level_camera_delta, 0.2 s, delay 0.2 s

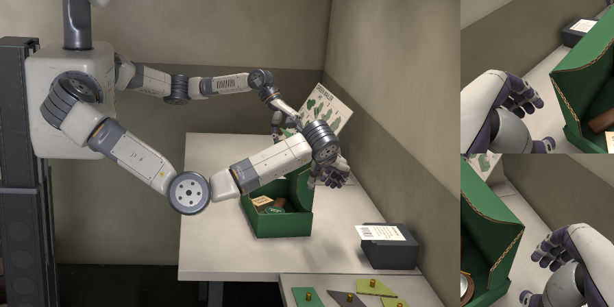R 263 560 1320, -16 94 32, 74 -10 67, 40, tips 15 20 124, 21 75 125, 4 75 126, -12 76 122, -28 78 110. L 206 559 1640, -4 93 -36, -92 11 37, 41, tips 15 -19 124, 21 -75 125, 4 -75 125, -12 -76 122, -28 -78 110. Base. Camera 745, 2 35 94, 100 -5 0

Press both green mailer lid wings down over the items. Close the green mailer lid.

R500500519500500500501t500499500i500500500m500500500r500500500l500501500 L508500483500500500501t500500500i500500500m500500500r500500500l500500500 B500500500
